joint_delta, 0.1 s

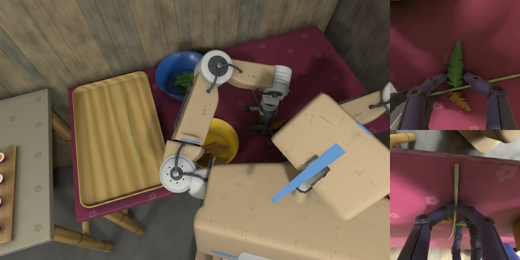R joints 121 -8 -110 120 -59 -14 94, 339 7 17, 35 23 -91, -54 84 0, 0, tips 0 -8 146, 0 9 146. L joints 117 -1 -113 91 -67 22 16, 387 65 20, -3 -1 -100, 97 25 -3, 32, tips 0 25 146, 0 -24 146. Torso joints 328. Base. Camera -167 151 949, 46 16 -88, 23 -97 -6

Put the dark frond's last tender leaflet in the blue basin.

R500500500500500500500499t500507497i500489495 L500503501504501497502501t500500500i500500500 B500500500
